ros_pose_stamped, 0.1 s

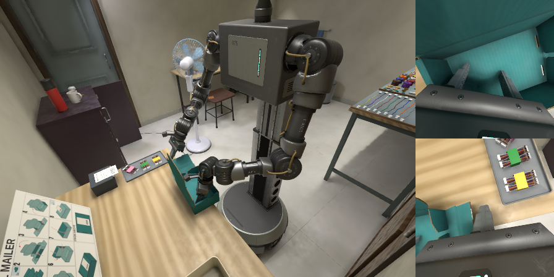R 470 -225 872, 55 -3 -84, -6 -100 -1, 0. L 464 52 817, 28 -20 -94, -58 -82 0, 66. Base. Camera 690 583 1584, -41 -69 -60, -83 56 -8
right_pose: {position: {x: 0.4697, y: -0.2247, z: 0.8724}, orientation: {x: 0.958, y: -0.031, z: 0.285, w: 0.006}}
right_gripper: {position: 0.0000}
left_pose: {position: {x: 0.4636, y: 0.0519, z: 0.8174}, orientation: {x: 0.938, y: -0.299, z: 0.168, w: 0.054}}
left_gripper: {position: 0.0662}
base: {forward: 0.0000, left: 0.0000, turn_left: 0.000}

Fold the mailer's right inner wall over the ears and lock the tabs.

right_pose: {position: {x: 0.4767, y: -0.2078, z: 0.8793}, orientation: {x: 0.959, y: -0.030, z: 0.281, w: 0.008}}
right_gripper: {position: 0.0004}
left_pose: {position: {x: 0.4633, y: 0.0526, z: 0.8113}, orientation: {x: 0.938, y: -0.301, z: 0.165, w: 0.055}}
base: {forward: 0.0001, left: 0.0000, turn_left: 0.000}
